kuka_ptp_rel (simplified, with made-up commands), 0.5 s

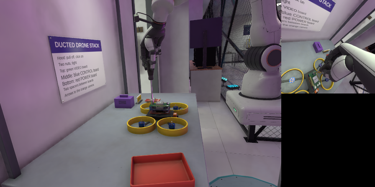R joints -21 2 107 -61 79 68, 572 71 1141, -2 1 -100, 58 -81 -2, 26, tips 22 42 176, 34 89 178, 9 90 178, -14 58 82, -30 58 74. Torso joints 562. Base. Camera 383 887 1215, 28 -93 -25, -96 -27 -8

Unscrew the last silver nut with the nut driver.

PTP_REL {A1 9.37, A2 -9.28, A3 9.52, A4 24.87, A5 -30.94, A6 -39.21}
GRIP(11.0)
SET_ring({ring_x -0.2, ring_y 1.1, ring_z -1.1})
SET_little({little_x -0.7, little_y 1.4, little_z -1.4})
